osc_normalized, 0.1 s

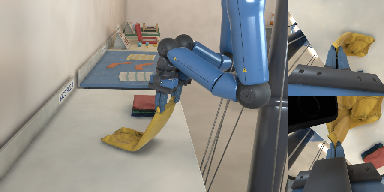R 261 -1 216, 10 -3 -99, 95 -28 10, 6. L 297 122 216, 10 -3 -99, 95 -28 11, 8. Base. Camera 89 1144 605, 24 -92 -31, -97 -26 2

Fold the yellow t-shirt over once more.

[0.056, -0.017, 0.012, 0.000, 0.000, 0.000, 0.91, 0.057, -0.020, 0.012, 0.000, 0.000, 0.000, 0.83, 0.000, 0.000, 0.000]
